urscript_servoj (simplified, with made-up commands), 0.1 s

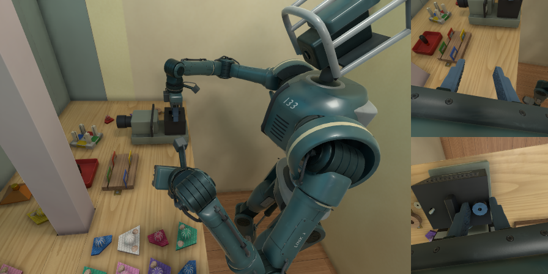R joints 82 36 -75 92 83 -101 35, 498 -167 1060, 1 -1 -100, -34 94 -2, 34. L joints 18 27 13 127 76 -97 136, 430 202 1115, 45 -71 -54, -89 -35 -28, 50. Torso joints 467. Base. Camera 310 608 1547, 5 -80 -60, -99 -12 7
right: servoj([1.4376, 0.6237, -1.3018, 1.6099, 1.4522, -1.7704, 0.6113])
right: rq_move(177)
left: servoj([0.3182, 0.4683, 0.2253, 2.2090, 1.3273, -1.6873, 2.3760])
left: rq_move(138)
set_torso([0.467])
set_base([0.000, 0.000, 0.0000])

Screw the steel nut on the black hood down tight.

right: servoj([1.4409, 0.6242, -1.3065, 1.6082, 1.4564, -1.7672, 0.1252])
right: rq_move(175)
set_base([0.000, 0.000, 0.0001])
